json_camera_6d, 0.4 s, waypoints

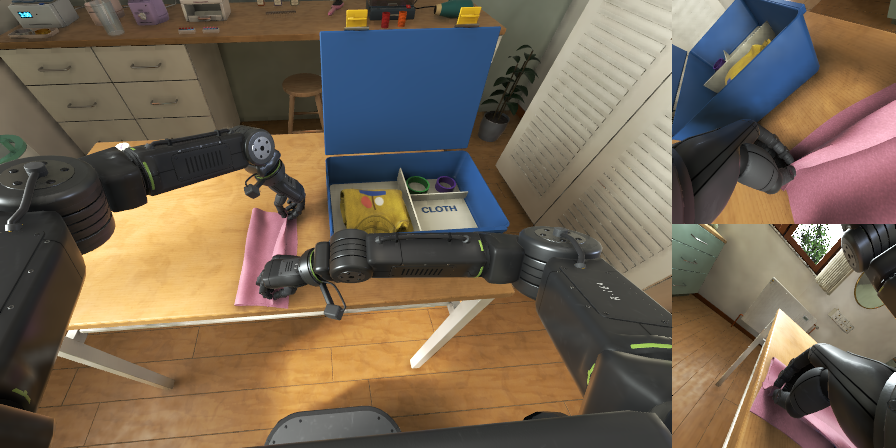R -121 138 553, -29 57 77, -95 -24 -18, 0, tips 13 36 102, 18 48 104, 4 48 104, -11 45 102, -23 46 92. L -121 -23 681, -30 63 72, -94 -6 -33, 1, tips 14 -35 102, 18 -48 104, 3 -49 105, -10 -45 102, -23 -47 92. Base. Camera 542, 0 -62 -79
{"right": {"position": [-0.121, 0.138, 0.553], "rotation": [-0.083, 0.782, -0.618, -0.953, -0.243, -0.179], "gripper": 0.000, "thumb": [0.013, 0.036, 0.102], "index": [0.018, 0.048, 0.104], "middle": [0.004, 0.048, 0.104], "ring": [-0.011, 0.045, 0.102], "little": [-0.023, 0.046, 0.092]}, "left": {"position": [-0.121, -0.023, 0.681], "rotation": [0.164, 0.776, -0.608, -0.941, -0.063, -0.333], "gripper": 0.001, "thumb": [0.014, -0.035, 0.102], "index": [0.018, -0.048, 0.104], "middle": [0.003, -0.049, 0.105], "ring": [-0.010, -0.045, 0.102], "little": [-0.023, -0.047, 0.092]}, "base": [0.000, 0.000, 0.000]}

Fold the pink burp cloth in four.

{"right": {"position": [-0.113, 0.140, 0.554], "rotation": [-0.083, 0.784, -0.616, -0.965, -0.216, -0.146], "gripper": 0.009, "thumb": [0.013, 0.028, 0.104], "index": [0.018, 0.051, 0.105], "middle": [0.004, 0.052, 0.105], "ring": [-0.011, 0.051, 0.102], "little": [-0.023, 0.053, 0.092]}, "left": {"position": [-0.113, -0.023, 0.681], "rotation": [0.164, 0.773, -0.613, -0.955, -0.032, -0.296], "gripper": 0.009, "thumb": [0.013, -0.028, 0.104], "index": [0.018, -0.051, 0.105], "middle": [0.003, -0.052, 0.105], "ring": [-0.010, -0.051, 0.102], "little": [-0.023, -0.052, 0.092]}, "base": [0.000, 0.000, 0.000]}
